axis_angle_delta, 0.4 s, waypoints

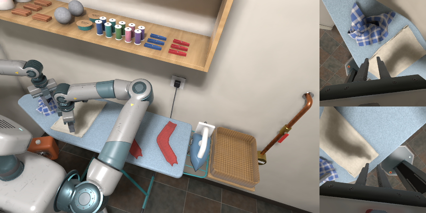R 408 71 973, 1 10 -100, -82 -57 -7, 30. L 500 241 975, 1 -9 -100, 80 -60 6, 30. Base. Camera -109 -448 1844, 69 9 -72, 25 -96 11

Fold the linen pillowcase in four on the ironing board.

right position: 0.5 -2.1 -1.2; rotation: 0.10 0.06 -0.99 33.4
left position: -7.4 -2.6 -1.2; rotation: -0.11 0.08 0.99 32.3
base: 0.0 0.0 0.0
